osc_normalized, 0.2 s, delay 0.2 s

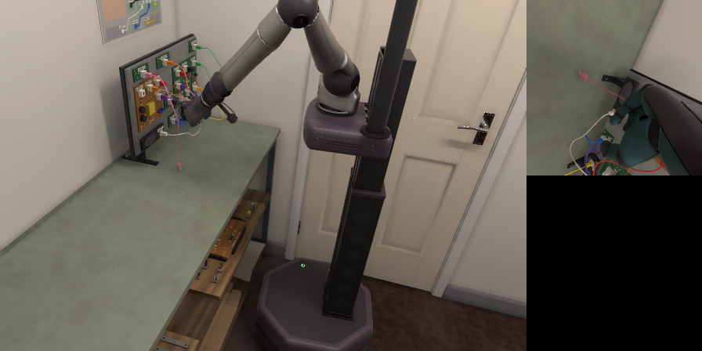R 528 17 1072, 16 -80 -58, 74 49 -47, 14, tips 15 26 124, 15 67 125, 7 43 74, -10 41 66, -21 39 59. Base. Camera 120 1258 1667, 11 -84 -53, -98 -17 7

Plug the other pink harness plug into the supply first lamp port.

[-0.027, -0.001, -0.068, 0.161, -0.058, -0.143, 0.71, 0.000, 0.000, 0.000, 0.000, 0.000, 0.000, 0.000, 0.000, 0.000, 0.000, 0.000, 0.000, 0.000, 0.000, 0.000, 0.000, 0.000, 0.000]
